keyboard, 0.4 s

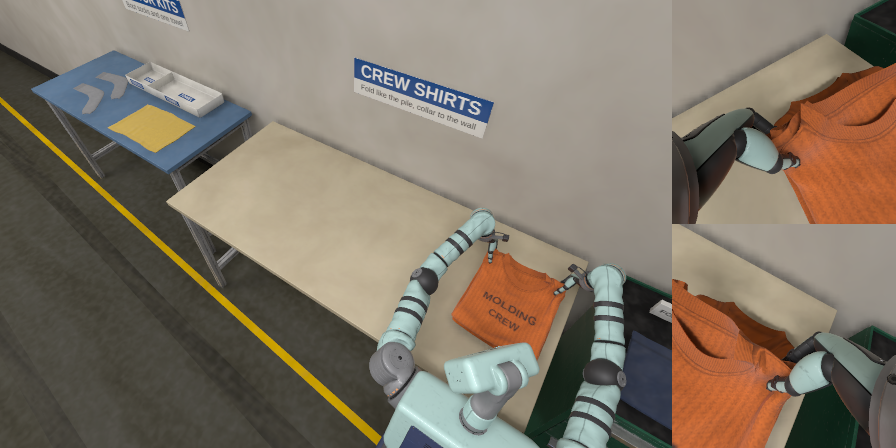R 723 1190 666, -53 84 -10, 53 43 73, 4, tips 13 26 106, 18 43 106, 7 43 105. L 533 1192 803, 7 84 -53, -53 -42 -73, 2, tips 12 -27 106, 18 -41 105, 4 -42 106. Base. Camera 1317, -2 77 64, 100 3 0

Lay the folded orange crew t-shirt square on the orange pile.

R> d6 f13 w8 i2 l1 x4 L> d7 f12 w7 i1 l1 x2
